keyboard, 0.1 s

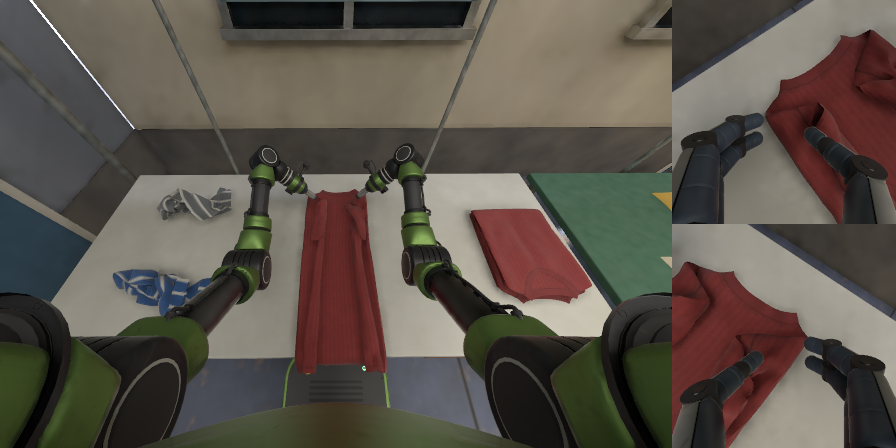R 113 663 622, -29 86 42, 74 -7 66, 45, tips 0 -32 145, 12 30 147, -12 30 147. L -110 663 614, 28 86 42, 76 7 -65, 44, tips 0 31 145, 12 -30 146, -12 -30 147. Base. Head 0 55. Camera 1517, 0 82 57, 100 0 0

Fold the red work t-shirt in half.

R> f2 w3 k1 L> f2 w2 e1
